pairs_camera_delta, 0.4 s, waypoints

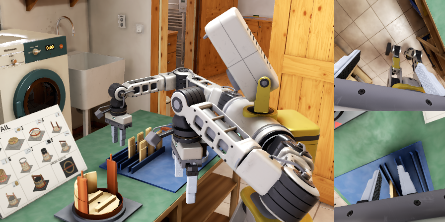R -194 122 1593, -3 94 34, -74 -25 62, 33. L 42 175 944, -2 94 34, -19 -34 92, 110. Base. Camera 1638, 2 -94 -34

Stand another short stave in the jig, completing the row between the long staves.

R: position x=+43 y=-31 z=+107 rotation rx=+0.6 ry=-10.2 rz=-4.2 | L: position x=+0 y=+0 z=+0 | base forward=+0 left=+0 turn_left=+0.0
